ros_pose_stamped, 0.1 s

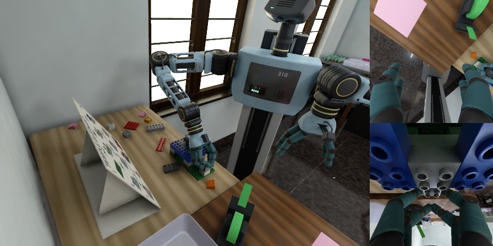R 417 -127 58, 26 57 -78, -91 42 0, 25, tips 19 -19 131, 19 22 131, -19 5 127, -19 -5 127. L 431 150 252, -1 0 -100, 19 -98 0, 112, tips 19 66 131, 19 -66 131, -19 -66 131, -19 66 131. Base. Camera 1022 13 624, -78 -33 -53, -43 90 8
right_pose: {position: {x: 0.4167, y: -0.1267, z: 0.0581}, orientation: {x: -0.509, y: 0.795, z: 0.178, w: 0.278}}
right_gripper: {position: 0.0246}
right_thumb: {thumb_x: 0.0186, thumb_y: -0.0189, thumb_z: 0.1313}
right_index: {index_x: 0.0186, index_y: 0.0220, index_z: 0.1314}
right_middle: {middle_x: -0.0186, middle_y: 0.0050, middle_z: 0.1266}
right_ring: {ring_x: -0.0186, ring_y: -0.0050, ring_z: 0.1265}
left_pose: {position: {x: 0.4313, y: 0.1502, z: 0.2517}, orientation: {x: -0.995, y: -0.096, z: 0.003, w: 0.001}}
left_gripper: {position: 0.1117}
left_thumb: {thumb_x: 0.0185, thumb_y: 0.0661, thumb_z: 0.1310}
left_index: {index_x: 0.0186, index_y: -0.0661, index_z: 0.1310}
left_middle: {middle_x: -0.0186, middle_y: -0.0661, middle_z: 0.1310}
left_ring: {ring_x: -0.0186, ring_y: 0.0661, ring_z: 0.1310}
base: {forward: 0.0000, left: 0.0000, turn_left: 0.000}

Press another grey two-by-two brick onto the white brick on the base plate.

right_pose: {position: {x: 0.4167, y: -0.1263, z: 0.0571}, orientation: {x: -0.509, y: 0.795, z: 0.178, w: 0.277}}
right_gripper: {position: 0.0099}
right_thumb: {thumb_x: 0.0179, thumb_y: 0.0067, thumb_z: 0.1199}
right_index: {index_x: 0.0206, index_y: -0.0200, index_z: 0.1064}
right_middle: {middle_x: -0.0186, middle_y: -0.0170, middle_z: 0.1124}
right_ring: {ring_x: -0.0186, ring_y: 0.0166, ring_z: 0.1116}
left_pose: {position: {x: 0.4315, y: 0.1502, z: 0.2515}, orientation: {x: -0.995, y: -0.096, z: 0.003, w: 0.002}}
base: {forward: 0.0000, left: 0.0001, turn_left: 0.000}
